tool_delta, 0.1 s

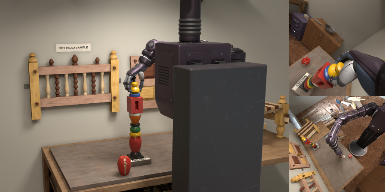R -42 277 1622, -1 100 0, -92 -1 -39, 35, tips 13 16 105, 20 63 105, 5 64 105, -8 34 52, -17 33 47. Base. Camera 631, 0 19 98, 100 0 0

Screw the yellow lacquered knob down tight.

R500501500501500501485t500514497i499493499m500492499r500500499l500500499 B500500500
